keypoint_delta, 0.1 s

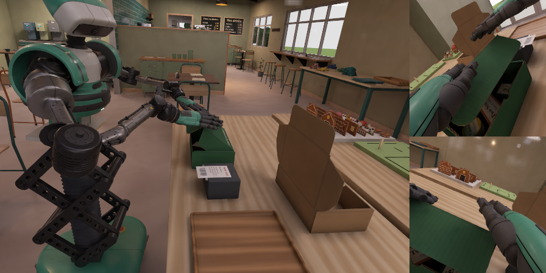R -14 363 899, 26 87 41, 93 -34 14, 29, tips 55 104 75, 27 144 97, 4 153 102, -18 145 98, -40 123 85. L -54 388 1073, 17 93 -33, -75 34 56, 30, tips 55 -104 74, 26 -145 95, 4 -153 102, -18 -145 98, -40 -123 85. Base. Camera 1315, 2 39 92, 100 -5 0

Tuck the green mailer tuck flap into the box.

R479486470455495511454504527t499500500i500500501m500501500r500499500l500500500 L498503499503499498494502501t500500500i501501502m500500500r500500499 B500500500
